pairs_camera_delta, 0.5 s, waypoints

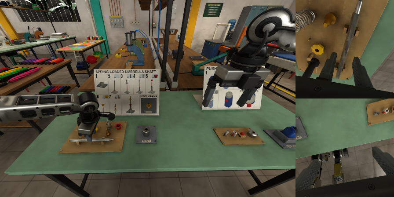R 254 13 346, 0 80 59, 100 -1 1, 110. L -271 177 497, -26 78 57, 2 60 -80, 33. Base. Camera 506, 0 -80 -59

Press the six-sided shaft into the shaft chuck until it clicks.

R: position x=+0 y=-1 z=+1 | L: position x=-5 y=+16 z=+12 rotation rx=+0.0 ry=+0.1 rz=+0.0 grip=-1 | base forward=+0 left=+0 turn_left=+0.0
